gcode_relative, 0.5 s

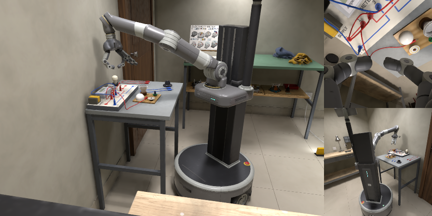R 587 -335 1022, -1 18 -98, -100 9 3, 18, tips 0 -22 158, 30 123 159, 0 20 160, -30 123 159. Base. Camera 1254 1045 1396, -54 -74 -39, -80 59 -1

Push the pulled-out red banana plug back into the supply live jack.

G91 G1 X-45.4 Y75.9 Z-11.3 A-9.9 B6.2 C-35.6 S18.1
